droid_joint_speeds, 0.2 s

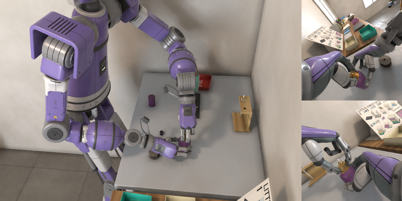R joints -2 14 -27 96 -42 -11 122, 390 -26 44, 44 77 -47, 87 -50 0, 45, tips 15 16 124, 23 76 125, 7 77 125, -10 43 56. L joints 53 30 -69 102 47 -53 -2, 392 -22 94, 1 1 -100, -42 91 0, 21, tips 15 -28 124, 24 -62 126, 7 -65 125, -10 -41 60. Torso joints 510. Base. Camera 676 -915 1075, -33 69 -65, 92 39 -5

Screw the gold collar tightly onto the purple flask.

[0.00, 0.00, 0.00, 0.00, 0.00, 0.00, 0.00, 0.68, 0.000, 0.000, 0.000, 0.000, 0.000, 0.000, 0.000, 0.000, 0.000, 0.000, 0.000, 0.000, 0.61, -0.17, -0.36, -0.77, 1.98, -0.16, -2.70, 0.94, 0.000, -0.012, -0.005, -0.003, 0.014, -0.005, -0.004, 0.009, -0.004, 0.000, -0.005, -0.005, 0.000, 0.000, 0.000, 0.00]
